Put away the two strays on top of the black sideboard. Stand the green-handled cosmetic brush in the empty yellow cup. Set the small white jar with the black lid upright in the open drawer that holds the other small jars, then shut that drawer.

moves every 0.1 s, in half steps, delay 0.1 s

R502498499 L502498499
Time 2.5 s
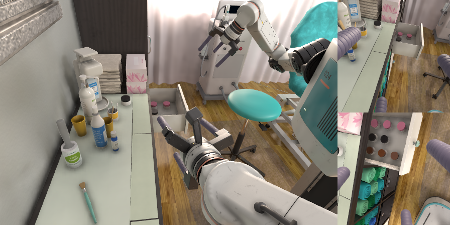C537 R559592488455585526546498589116e661597502 L515590347476534591588468535116e589532220

R497496495498500501500
R486496487496502500500
R469494476492504498500
R450490461486506496500e441440534
R437486450482506496500e432422534
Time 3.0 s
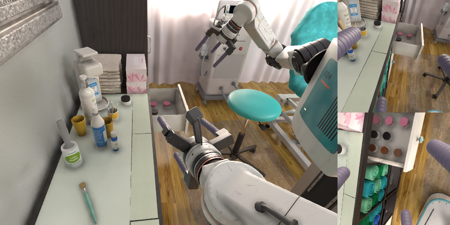C537 R552591483457588521549503587116e652589507 L515590347476534591588468535116e589532220

R432486441479506495500e428414530
R434488440480508497500
R437492443483508498500
R441494445486508499500
R442498443485508501500
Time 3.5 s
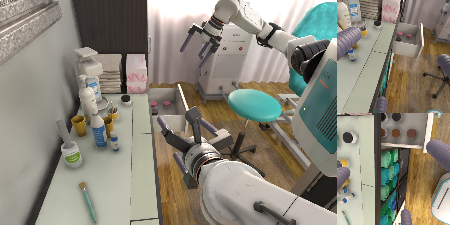C537 R533589468462592511556514582116e635563512 L515590347476534591588468535116e589532220

R440500439485506501500e453404493
R436504437485506501487e442412486
R428508425482508505500e434416479
R424510418482510509477e432430475
R426512417482510512500
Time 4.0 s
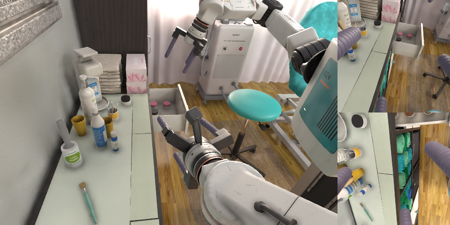C537 R515591450460592501562526574093e619538508 L514591347476534591588468535116e589532220

R427514415478510514491
R427514415476508515500
R428516414475508516490
R432516412473508517500
R434516411472506515491
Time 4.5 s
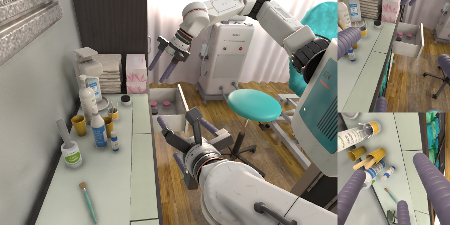C537 R494596427449585487564547560074e600532500 L515591347476534591588468535116e590532220

R436516410472506511500
R436516407472506506490
R441520407473506501500
R443522408473504496500
R446526409473504492500
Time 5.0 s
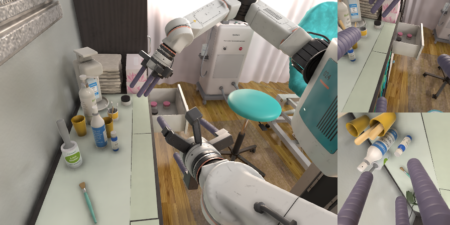C537 R476602402446579470567561543055e581534489 L515591347476534591588468535116e590532220

R448528408475504491500
R451532408474504489500
R453536409475506488500
R457542412476506486500
R461546410476504486500
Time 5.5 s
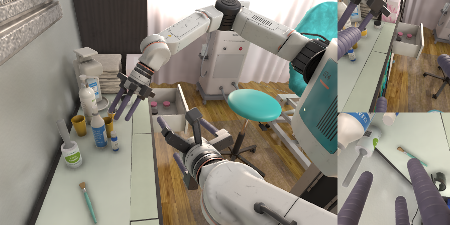C537 R462612378454577455576560525055e562544473 L515590347476534591588468535116e590532220

R462552413478504485500
R463554415480504484500
R463556415479504482500
R465556419481504481500
R470556428483504482500
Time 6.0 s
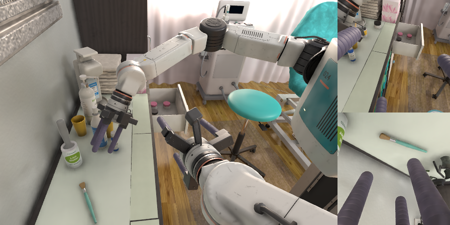C537 R452628354466575443587548512055e548561452 L515591347476534591588468535116e590532220

R471554434486504483500
R474552444488502486500
R479550452490502490500
R480550459493502492500
R484548466495502496500
